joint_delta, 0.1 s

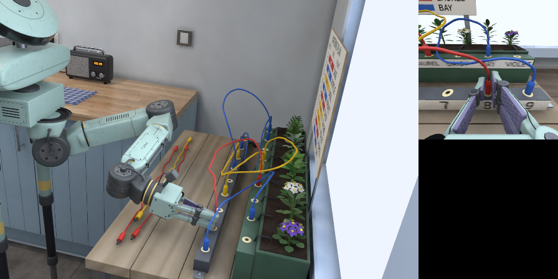R joints -30 105 90 127 154 91 -100, 778 -233 63, 97 -6 -22, -6 -100 1, 11. Torso joints 572. Base. Camera 850 -1045 628, -11 91 -40, 98 16 10

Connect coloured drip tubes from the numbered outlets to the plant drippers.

R499502502500500500503510 B500500500
